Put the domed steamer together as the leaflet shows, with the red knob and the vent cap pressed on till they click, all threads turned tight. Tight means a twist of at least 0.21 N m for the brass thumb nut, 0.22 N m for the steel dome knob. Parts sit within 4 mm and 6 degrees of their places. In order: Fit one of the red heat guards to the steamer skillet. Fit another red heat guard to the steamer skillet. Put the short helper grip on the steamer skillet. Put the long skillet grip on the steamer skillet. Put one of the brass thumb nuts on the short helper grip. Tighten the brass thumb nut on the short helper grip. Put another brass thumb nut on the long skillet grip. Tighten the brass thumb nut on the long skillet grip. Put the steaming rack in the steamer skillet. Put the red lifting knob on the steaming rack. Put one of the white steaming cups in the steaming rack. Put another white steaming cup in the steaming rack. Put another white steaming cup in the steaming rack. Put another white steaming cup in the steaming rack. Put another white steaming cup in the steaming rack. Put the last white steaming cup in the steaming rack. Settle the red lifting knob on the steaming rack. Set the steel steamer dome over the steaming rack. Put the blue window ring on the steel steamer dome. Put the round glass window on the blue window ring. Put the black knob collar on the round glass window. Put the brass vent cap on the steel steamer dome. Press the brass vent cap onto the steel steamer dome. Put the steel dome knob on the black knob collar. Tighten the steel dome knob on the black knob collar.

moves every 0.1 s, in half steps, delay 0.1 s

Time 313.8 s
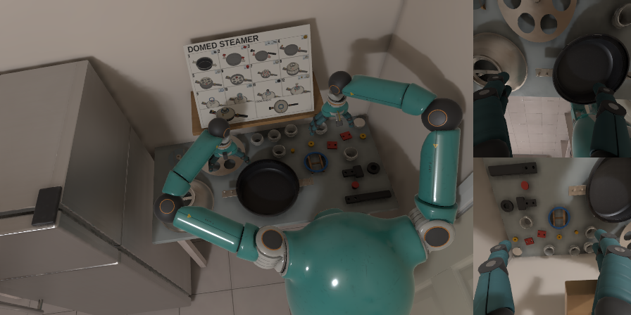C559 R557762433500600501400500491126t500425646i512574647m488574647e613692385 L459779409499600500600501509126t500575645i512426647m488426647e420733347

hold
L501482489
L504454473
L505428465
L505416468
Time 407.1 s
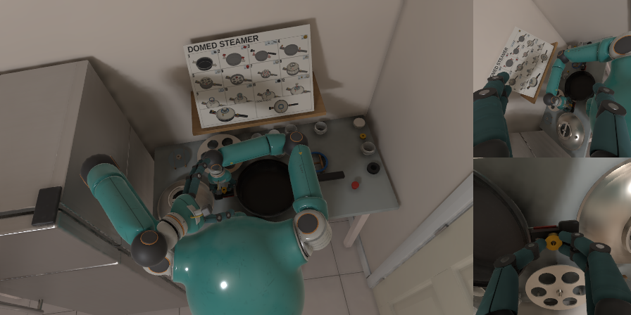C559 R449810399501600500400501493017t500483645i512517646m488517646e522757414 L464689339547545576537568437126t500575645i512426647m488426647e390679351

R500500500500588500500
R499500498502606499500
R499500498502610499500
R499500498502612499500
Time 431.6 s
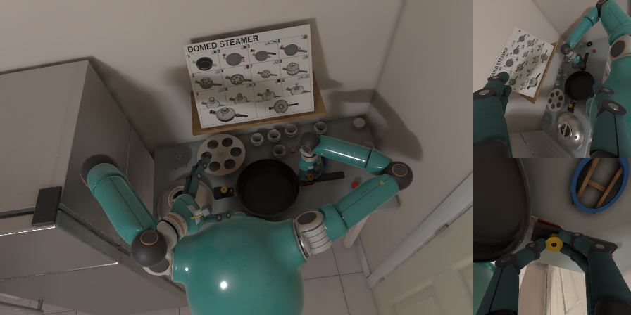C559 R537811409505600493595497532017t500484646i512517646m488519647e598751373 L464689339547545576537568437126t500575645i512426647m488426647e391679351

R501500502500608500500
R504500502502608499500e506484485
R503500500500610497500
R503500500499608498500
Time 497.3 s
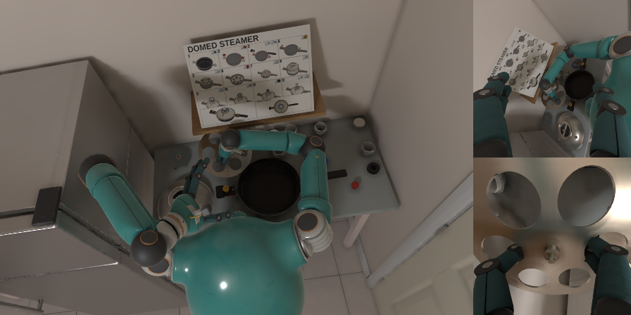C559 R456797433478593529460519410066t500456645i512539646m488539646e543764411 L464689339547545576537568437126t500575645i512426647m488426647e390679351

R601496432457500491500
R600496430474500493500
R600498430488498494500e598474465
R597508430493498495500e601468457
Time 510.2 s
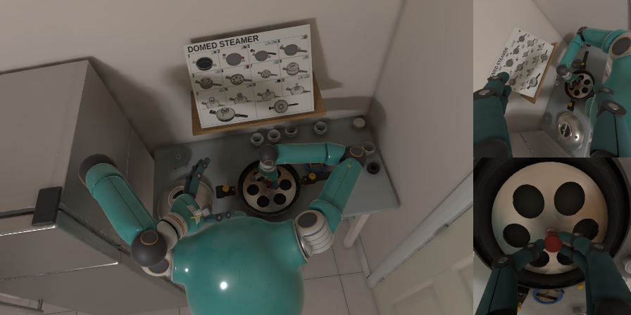C559 R495814406497600505441494581018t500482644i512517646m488517646e571765399 L464689339547545576537568437126t500575645i512426647m488426647e390679350

hold
hold
hold
hold
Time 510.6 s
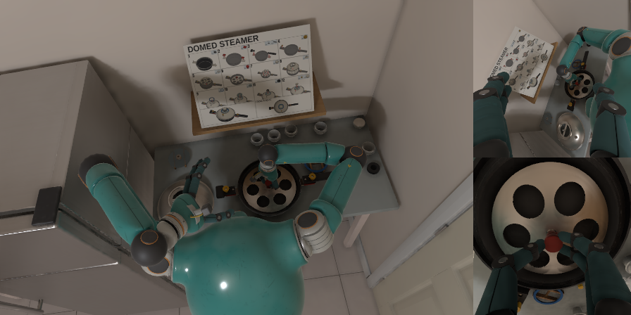C559 R495814406497600504441495581018t500482644i512517646m488517646e571765399 L464689339547545576537568437126t500575645i512426647m488426647e390679351

hold
hold
R502498499
hold
R500504500
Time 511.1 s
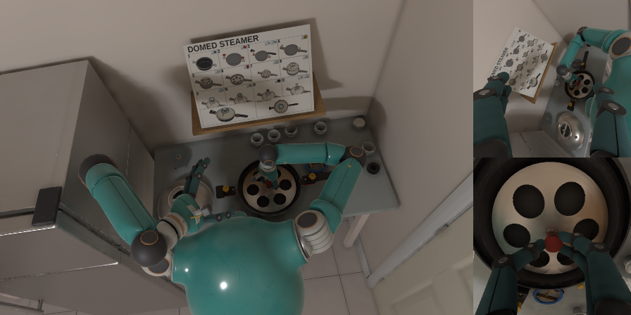C559 R495814406497600505441495581018t500482644i512517646m488517646e571765399 L464689339547545576537568437126t500575645i512426647m488426647e390679350

R500508500
R500512500
R500512500t500535479m500469483
R501512502
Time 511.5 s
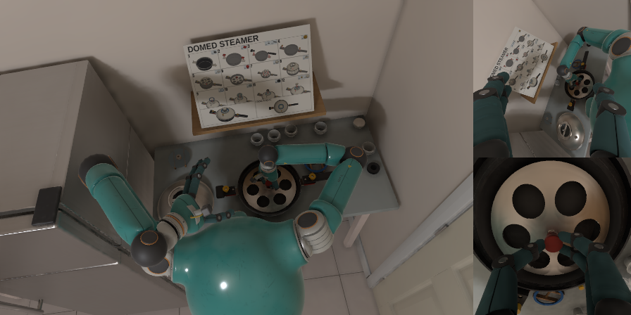C559 R495816406497600505441495581018t500482644i512517646m488517646e571766399 L464689339547545576537568437126t500575645i512426647m488426647e390679350

R501508502
R500500500
hold
hold
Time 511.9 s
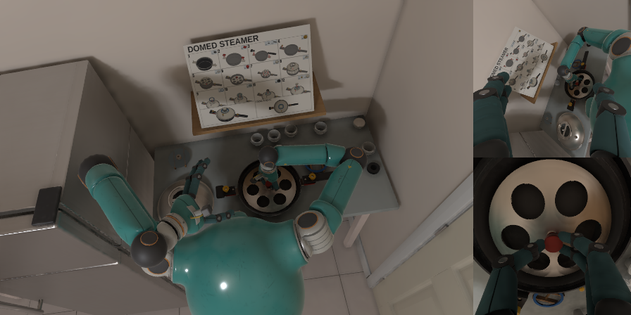C559 R495816405497600505441494581018t500482644i512517646m488517646e571766399 L464689339547545576537568437126t500575645i512426647m488426647e390679351

hold
hold
hold
R501502502
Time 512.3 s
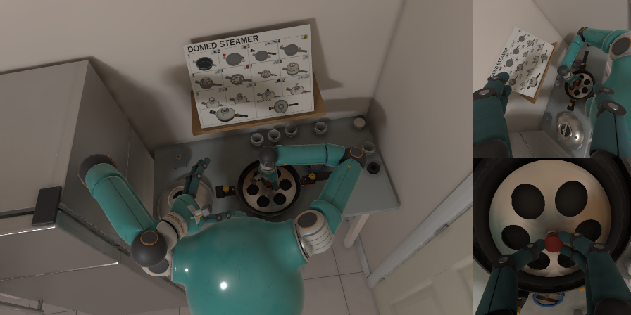C559 R495816405497600505441494581018t500482644i512517646m488517646e571766399 L464689339547545576537568437126t500575645i512426647m488426647e390679350

R501508502
R501514502
R501518502
R501524502
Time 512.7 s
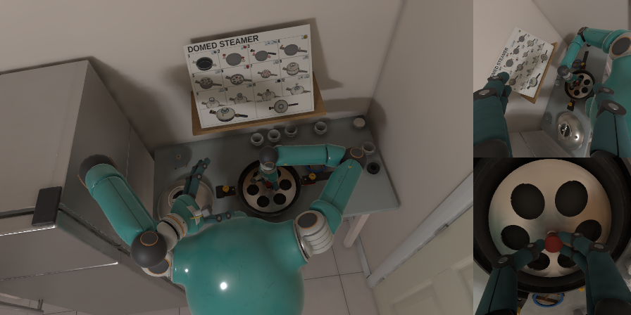C559 R495816405497600505441494581018t500482644i512517646m488517645e572766399 L464689339547544576537568437126t500575645i512426647m488426647e390679350

R501526502t500536478i500469484m500470486
R501528502
hold
R501528502499500498500
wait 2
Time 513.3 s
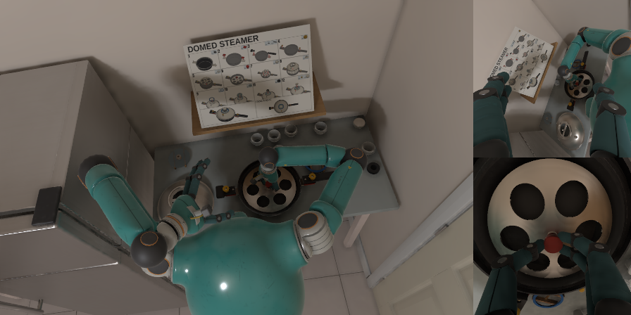C559 R495817405497600506441493581018t500482643i512516645m488517645e572767399 L464689339547545576537568437126t500575645i512426647m488426647e390679351

R500500503
R501498502
R501500502
hold
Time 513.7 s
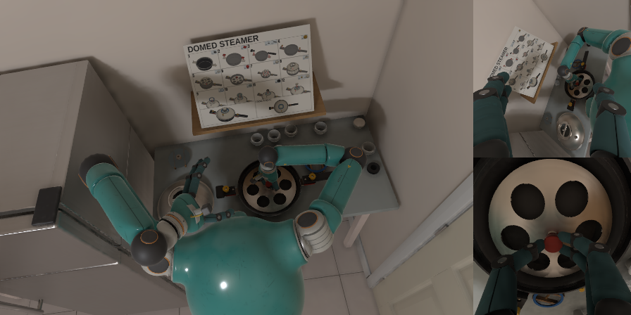C559 R495816405497600505441494581018t500482644i512516646m488517646e571766399 L464689339547545576537568437126t500575645i512426647m488426647e390679351

hold
hold
R501498502
R500496500
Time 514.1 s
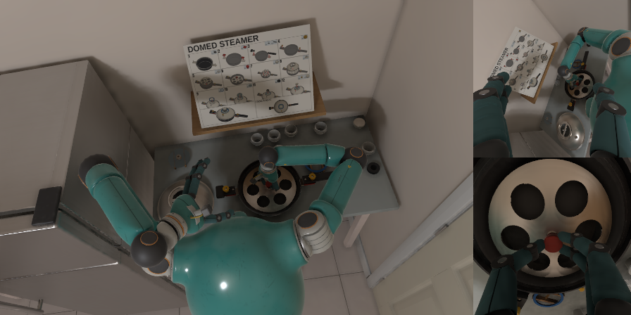C559 R495816405497600505441494581018t500482644i512516646m488517646e572766399 L464689339547544576537569437126t500575645i512426647m488426647e390679350

R500496500
R502498499500502500500
R502502499
R500504500
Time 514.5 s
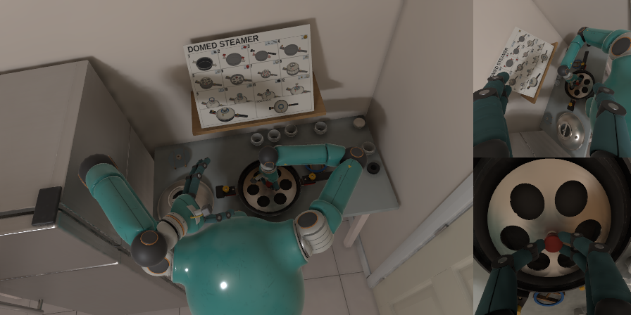C559 R496816405497600505442494581018t500482644i512517646m488517646e572766399 L464689339547544576537569437126t500575645i512426647m488426647e390679350

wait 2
Rt500529486i500476490m500477490
Rt500510496i500491497m500492497
Rt500499500i500501500m500501500
Rt500498500i500502500m500502500
Rt500498500i500503500m500503500
Rt500498500i500503500m500503500
Rt500498500
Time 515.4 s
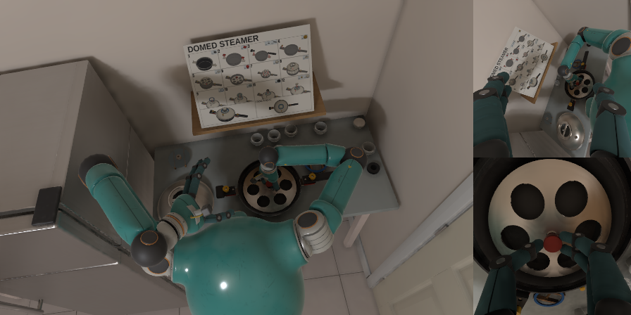C559 R496816406497600505442494581028t500477644i512521646m488522646e572766399 L464689339547545576537568437126t500575645i512426647m488426647e390679350

hold
Ri500503500m500503500
Rt500499501i500503500
Rt500498501i500503500
hold
Rm500501500
hold
Rt500499500
Rt500495500i500505500m500505500
R500494500t500487500i500513500m500513500
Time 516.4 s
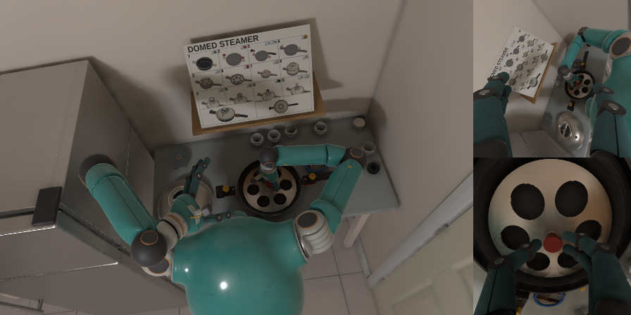C559 R496816405497600505442494581034t500474645i512525646m488525646e572766399 L464689339547545576537568437126t500575645i512426647m488426647e390679350

R502480499500502500500t500486500i500514500m500514500
R507448502500506500500
R520424509500510500500
R554436523499518498500
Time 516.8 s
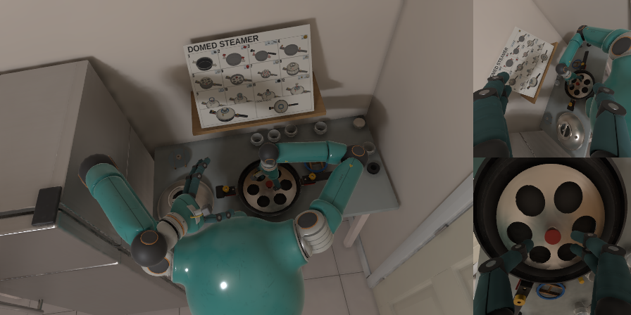C559 R498806406497600506445494583060t500461645i512538646m488538646e573760399 L464689339547545576537568437126t500575645i512426647m488426647e390679350

R588466537497524500500
R605490541497526500500
R609500543500528500500
R609506543500528500500
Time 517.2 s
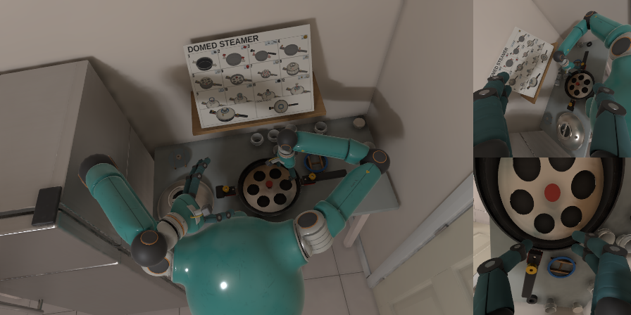C559 R522802416498600505465495594061t500460645i512539646m488539646e589753385 L464689339547545576537568437126t500575645i512426647m488426647e390679351

R609508543499526498500
R607506545499526498500
R607506545499526498500
R609506543500526500500
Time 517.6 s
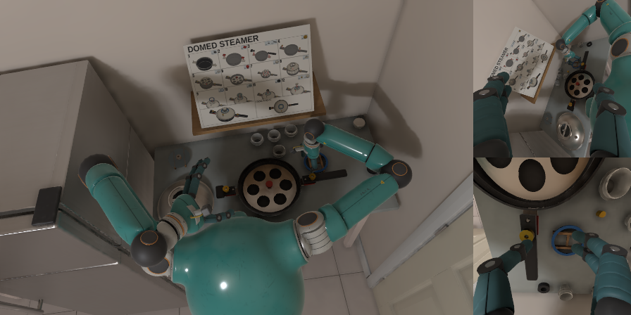C559 R544803424499600503482497598061t500460645i512539646m488539646e598748371 L464689339547545576537568437126t500575645i512426647m488426647e390679350

R609506543502526499500
R609506543500528497500e512480473
R606508543499528498500
R607506545500526500500
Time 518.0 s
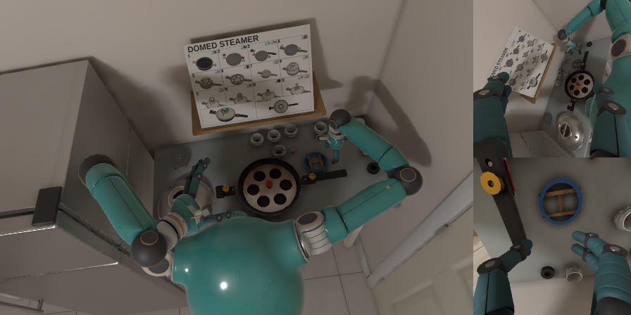C559 R571805435500600502505498600061t500460645i512539646m488539646e601745365 L464689339547545576537568437126t500575645i512426647m488426647e390679351

R609506543500526500500
R609506543499526498500
R606510543500526497500
R602520541502526499500
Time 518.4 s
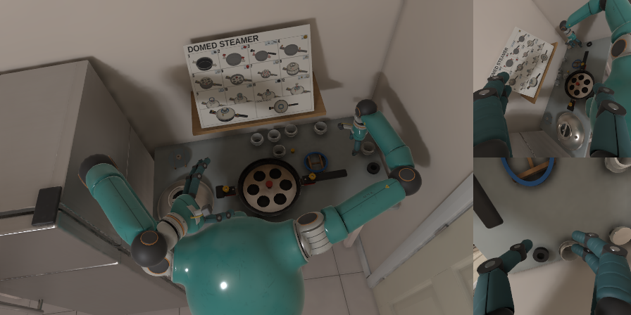C559 R595806444500600502525498597061t500460645i512539646m488539646e600748367 L464689339547545576537568437126t500575645i512426647m488426647e390679350

R595532539500526500500
R561550525499524498500
R527562512500518497500
R508544504500510497500
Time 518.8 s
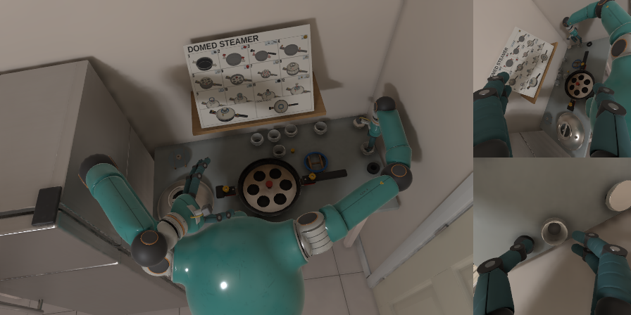C559 R606817448500600501540499592061t500460645i512539646m488539646e598754373 L464689339547545576537568437126t500575645i512426647m488426647e390679351

hold
hold
hold
R497512503
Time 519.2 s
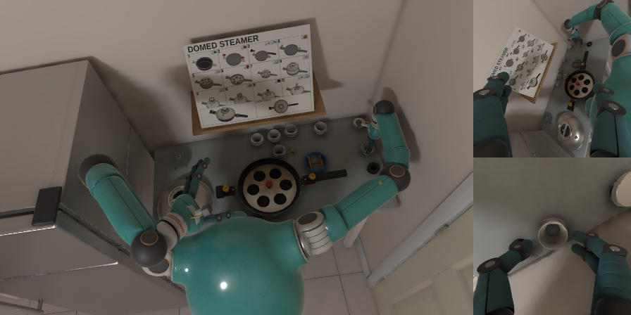C559 R606818448501600501540499591061t500460645i512539646m488539646e598755373 L464689339547545576537568437126t500575645i512426647m488426647e390679350

R497524503
R498526501
R500522500
hold
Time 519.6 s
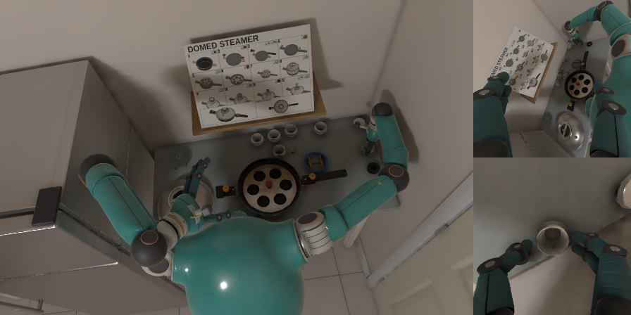C559 R606823449501600501540499591061t500460645i512539646m488539646e597757374 L464689339547545576537568437126t500575645i512426647m488426647e390679351

R500504500
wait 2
Rt500505500i500495500m500495500
hold
Rt500505500i500495500
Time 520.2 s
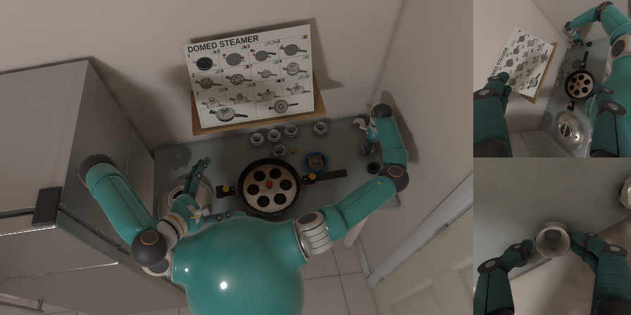C559 R606823449501600501540499591054t500464645i512535646m488535646e597758374 L464689339547545576537568437126t500575645i512426647m488426647e390679350

Rt500505500i500495500m500495500
Rt500505500i500495500m500495500
Rt500505500i500495500m500495500
Rt500500501i500495500m500495500
Rt500503500i500498500m500498500
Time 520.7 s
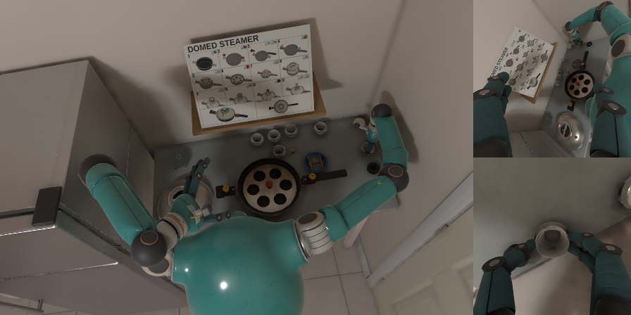C559 R606823449501600501540499591047t500467646i512531647m488531647e597758374 L464689339547545576537568437126t500575645i512426647m488426647e390679350

Rt500508498i500496499m500496499
Rt500513497i500494499m500494499
Ri500493498m500493498
Rt500512497i500491498m500491498
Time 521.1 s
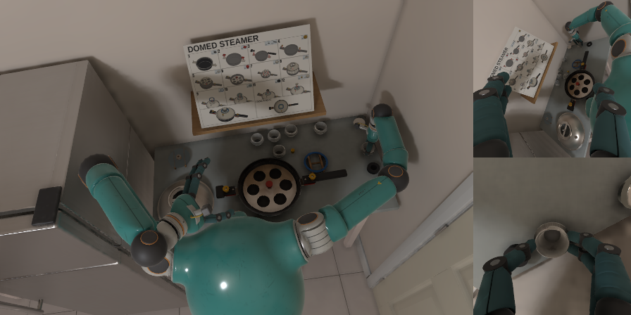C559 R606823449501600501540499591045t500469645i512531647m488531646e597758374 L464689339547545576537568437126t500575645i512426647m488426647e390679351

hold
hold
R481478495500498500500
R458460490500494500500
R428458481500480500500
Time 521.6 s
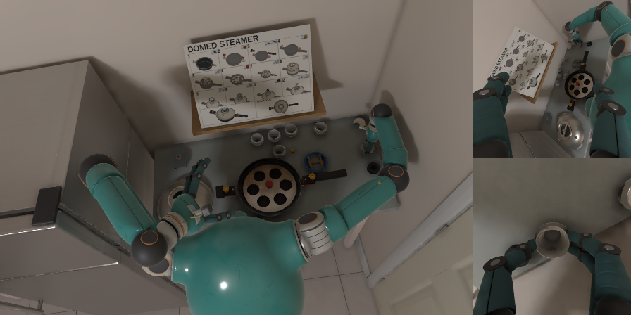C559 R602819448501600501539498592044t500469645i512530646m488531646e598755372 L464689339547545576537568437126t500575645i512426647m488426647e390679350

R403470472498468501500
R391476469498462501500
R389478471498460501500
R389478471500460500500
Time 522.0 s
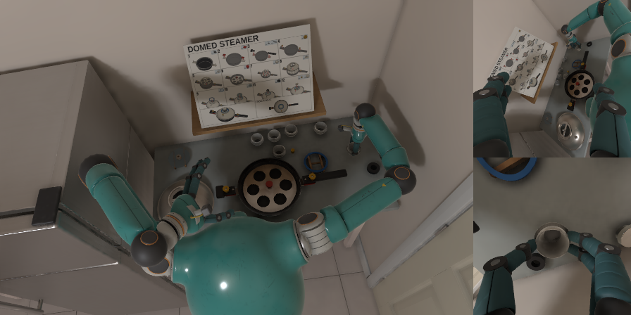C559 R582814442501600501516499599044t500469645i512530646m488531646e600751369 L464689339547545576537568437126t500575645i512426647m488426647e390679351

R389478471503462500500
R388478469510462502500
R391478469517462502500e497486503
R391478469510460500500
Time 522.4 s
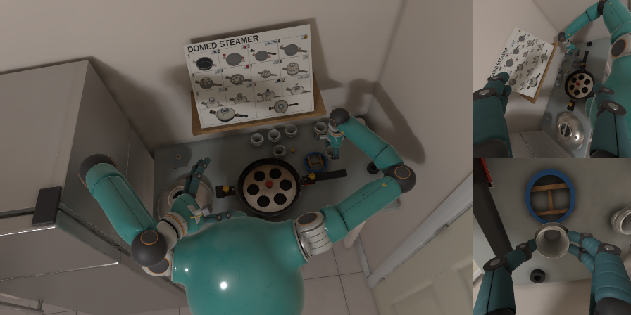C559 R557809436501600507487493599044t500469645i512530646m488531646e599749370 L464689339547545576537568437126t500575645i512426647m488426647e390679350

R389480471499460498500
R388482472493460498500
R391478472492462496500
R389478471490462498500
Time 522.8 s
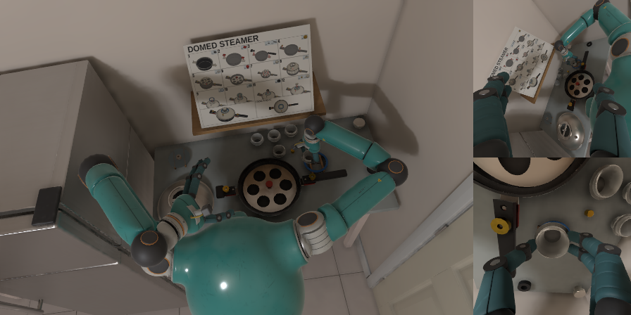C559 R533804430500600508458493590044t500469645i512530646m488531646e591754383 L464689339547545576537568437126t500575645i512426647m488426647e390679351

R389480471492462499500
R391490472493460498500
R399506473493462498500
R434534481494468499500
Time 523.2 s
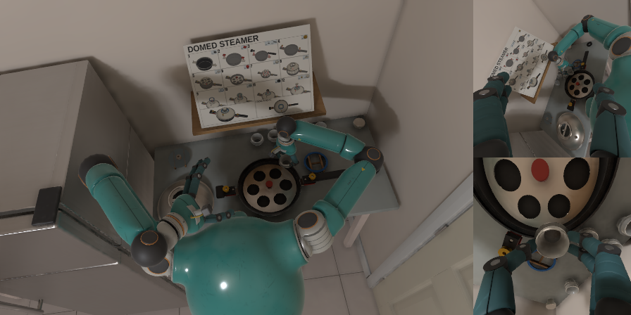C559 R509801423501600502433499574044t500469645i512530646m488531646e575758397 L464689339547545576537568437126t500575645i512426647m488426647e390679350

R470554491498474501500
R492542496501484502500
hold
hold
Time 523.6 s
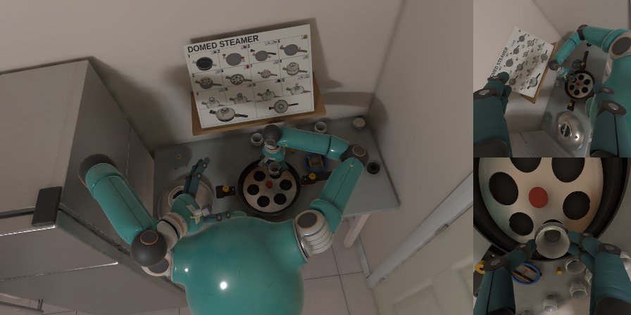C559 R502810422501600501422500562044t500469645i512530646m488531646e572763399 L465689339547545576537568437126t500575645i512426647m488426647e390679350

hold
R503506500501500502500t500510498m500492499
R504514499503500503500t500508498i500493499m500493499
R503522500503500503500t500507499i500494499m500494499
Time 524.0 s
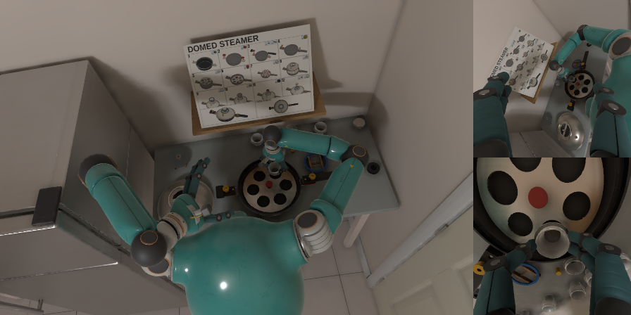C559 R503811422500600502422499562044t500469645i512530646m488531646e573763398 L464689339547545576537568437126t500575645i512426647m488426647e390679350

R500528500t500506499i500495499m500495499
R500532500
R500530500t500506499
R498526501i500496499
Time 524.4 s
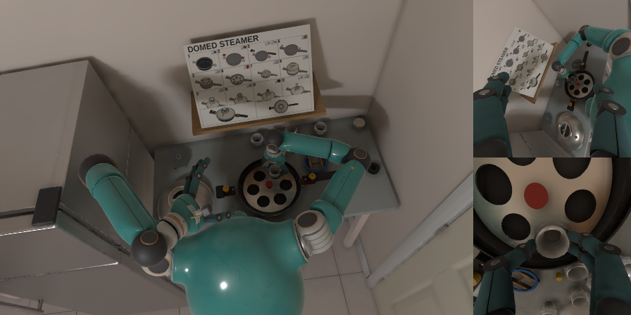C559 R503817422499600503422498562045t500469645i512531647m488531646e574767397 L464689339547545576537568437126t500575645i512426647m488426647e390679350

R500518500t500505499
R500508500m500496499
R500502500
hold
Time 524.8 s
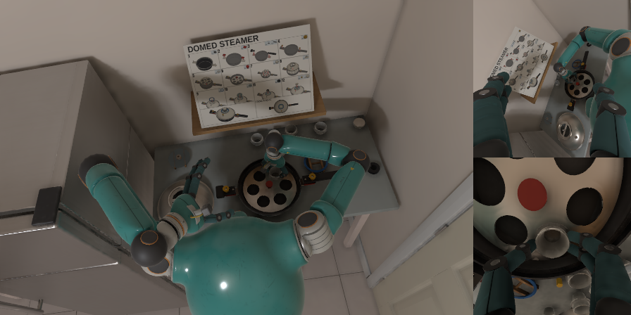C559 R503820422499600503422498562045t500468645i512531646m488531646e574768397 L464689339547545576537568437126t500575645i512426647m488426647e390679350

Rm500496500
Rt500504500i500497500m500497500
Rt500501500i500499500m500499500
Rt500499500i500501500m500501500
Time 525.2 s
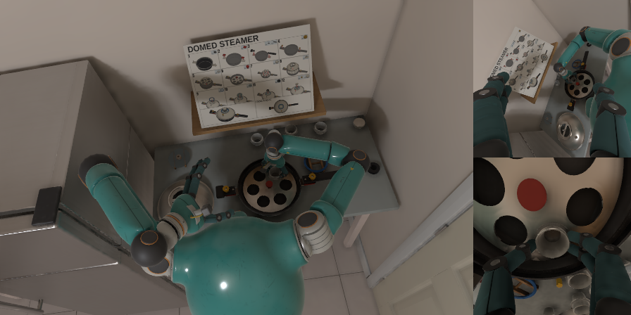C559 R503820422499600503422498562046t500468646i512531647m488531647e574768397 L464689339547545576537568437126t500575645i512426647m488426647e390679350

Rt500498500i500502500m500502500
Rt500497500i500504500m500504500
Rt500496500i500505500m500505500
Rt500494500i500506500m500506500
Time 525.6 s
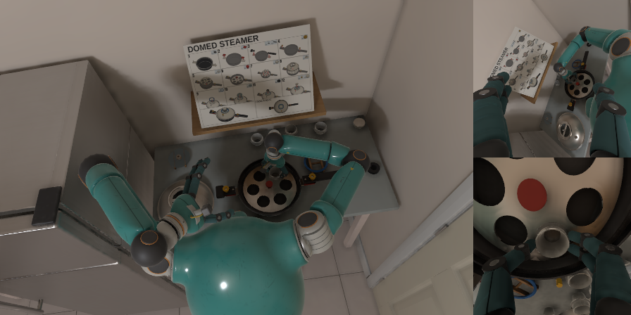C559 R503820422499600503422498562051t500466646i512533647m488534647e574768397 L464689339547545576537568437126t500575645i512426647m488426647e390679350

Ri500505500
hold
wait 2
R500498500
R501488502502502499500
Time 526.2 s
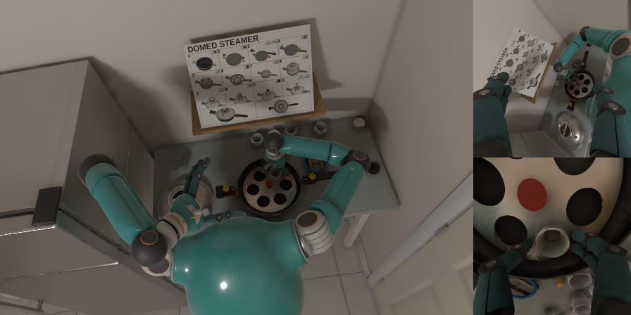C559 R503820422499600503422498562061t500460646i512539647m488539647e574768397 L464689339547545576537568437126t500575645i512426647m488426647e390679350

R502454512507506499500
R504426527516512500500
R510438564527518499500
R517470594539524497500
